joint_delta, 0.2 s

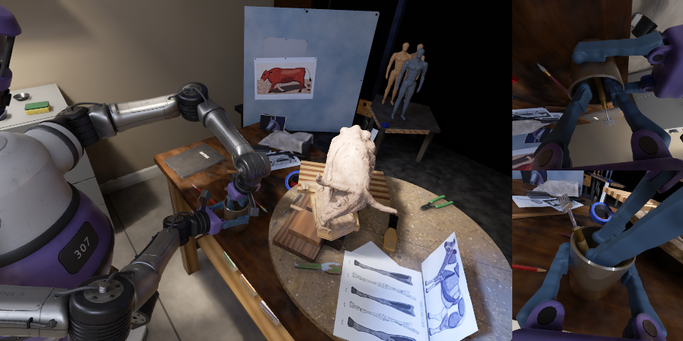R joints 79 -9 -113 81 -10 -42 -72, 497 260 60, 63 73 -26, 76 -65 0, 79. L joints 97 34 -106 84 -81 102 4, 499 261 92, -28 27 -92, -71 -71 0, 23. Torso joints 162. Camera 638 -400 736, -10 79 -60, 99 15 4

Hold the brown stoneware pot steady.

R500500500500501500499490 L500501500501500500500500
